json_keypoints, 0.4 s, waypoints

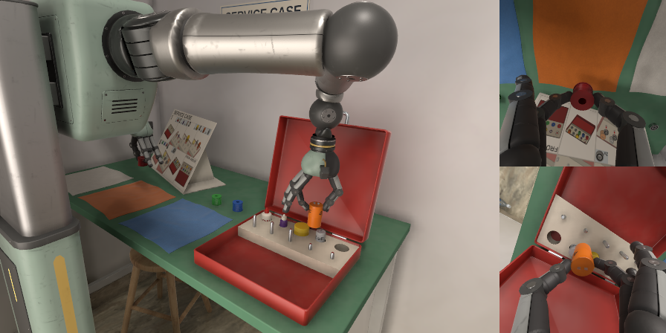R 372 -438 144, 0 0 -100, -59 81 1, 30, tips 0 -25 145, 23 78 145, 0 22 146, -23 78 145. L 328 258 138, 0 1 -100, -1 100 1, 27, tips 0 23 144, 23 -84 143, 0 -22 146, -23 -84 143. Base. Camera -306 -745 481, 75 58 -31, 62 -79 2
{"right": {"points": [372.6, -438.1, 264.1, 386.6, -457.6, 143.9, 357.5, -417.5, 144.3], "thumb": [0.0, -24.8, 144.7], "index": [23.0, 77.8, 144.9], "middle": [0.0, 22.5, 146.1], "ring": [-23.0, 77.8, 144.9]}, "left": {"points": [327.9, 257.2, 258.0, 328.0, 282.1, 138.2, 328.3, 234.8, 137.8], "thumb": [0.0, 23.1, 144.2], "index": [23.0, -84.2, 143.0], "middle": [0.0, -21.8, 145.7], "ring": [-23.0, -84.2, 143.0]}, "base": [0.0, 0.0, 0.000]}

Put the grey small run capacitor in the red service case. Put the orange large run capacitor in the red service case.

{"right": {"points": [391.6, -500.9, 249.7, 401.4, -515.7, 129.8, 380.6, -487.4, 129.7], "thumb": [0.0, -16.4, 142.6], "index": [23.0, 77.4, 145.1], "middle": [0.0, 10.9, 142.4], "ring": [-23.0, 77.4, 145.1]}, "left": {"points": [328.1, 258.2, 258.1, 328.2, 275.6, 138.3, 328.4, 242.8, 138.0], "thumb": [0.0, 16.2, 141.9], "index": [23.0, -88.8, 139.8], "middle": [0.0, -10.8, 142.2], "ring": [-23.0, -88.8, 139.8]}, "base": [-0.1, -0.6, 0.000]}
